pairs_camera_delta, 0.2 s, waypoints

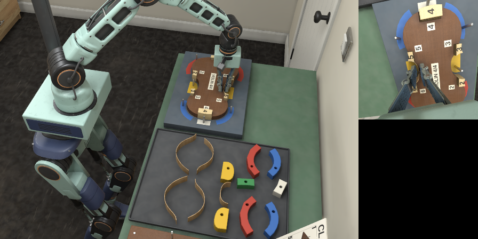R 177 -131 1552, 0 67 75, -99 -7 7, 13. Base. Camera 1150, 0 -66 -75

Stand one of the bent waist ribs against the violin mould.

position x=-2 y=-3 z=-23 rotation rx=+0.3 ry=-0.3 rz=+0.2 grip=+1 | base forward=+0 left=+0 turn_left=+0.0
